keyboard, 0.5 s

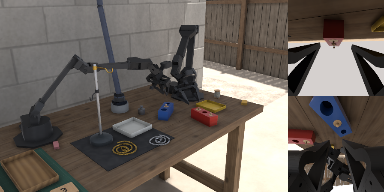R 98 440 1330, 41 85 34, -65 1 76, 26. L 249 492 1337, 42 57 -71, 87 -3 49, 66. Camera 570, -1 32 95, 100 3 0

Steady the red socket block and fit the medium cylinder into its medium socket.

R> f27 w6 L> f2 i1 q1
